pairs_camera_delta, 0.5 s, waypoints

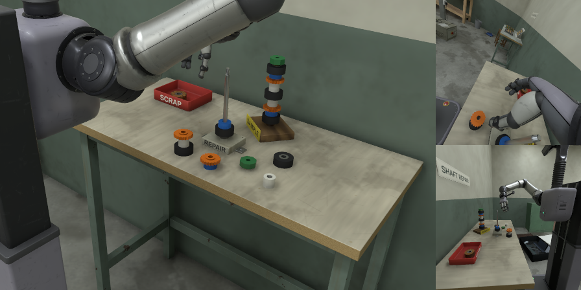R -57 -181 1094, -32 90 29, -53 -43 73, 60, tips 12 3 104, 20 75 106, 5 75 105, -8 34 56. Base. Camera 1396, 4 -87 -48

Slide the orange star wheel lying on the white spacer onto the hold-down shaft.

position x=-28 y=+150 z=+73 rotation rx=+0.0 ry=-5.3 rz=-2.3 grip=-1 thumb thumb_x=+0 thumb_y=+0 thumb_z=+0 index index_x=+0 index_y=+0 index_z=+0 middle middle_x=+0 middle_y=+0 middle_z=+0 ring ring_x=+0 ring_y=+0 ring_z=+0 | base forward=+0 left=+0 turn_left=+0.0
